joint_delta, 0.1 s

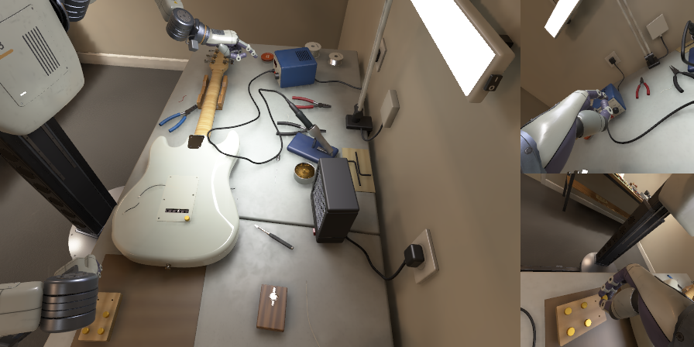R joints 91 64 -116 97 119 -86 -128, 388 -345 63, 0 0 -100, -89 45 0, 2, tips 14 37 124, 24 53 126, 6 57 125, -10 41 57, -22 41 52. L joints 46 98 -78 135 4 -63 106, 429 464 138, 32 20 -93, -79 -48 -37, 0, tips 33 -78 94, 29 -110 121, 5 -40 64, -10 -37 59, -22 -37 54. Torso joints 642. Base. Camera 791 -405 716, -19 58 -79, 95 31 0

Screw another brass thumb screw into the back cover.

R560485502539507435493498t501508498i499496498m500496498r500500500l500500500 L500500500499501501500500t500500500i500500500m500500500r500500500l500500500 B500500500
